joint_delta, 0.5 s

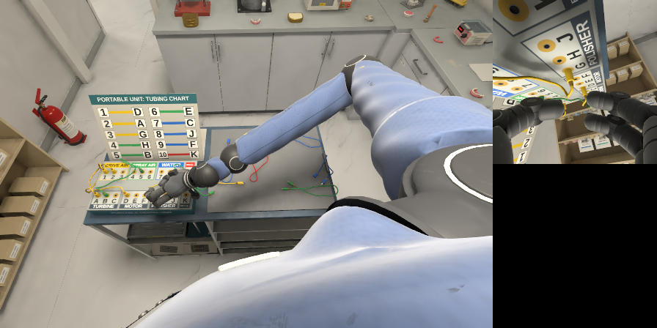R joints 61 39 -111 120 4 -36 -6, 592 104 126, 43 68 -59, -68 67 28, 25, tips 0 -24 159, 15 23 160, -15 23 160. Torso joints 920. Base. Head -25 58. Camera 119 -35 900, 47 -22 -85, -43 -90 0

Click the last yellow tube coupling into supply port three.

R634542475556228504647501t500500500i500500501m500500501 E501500
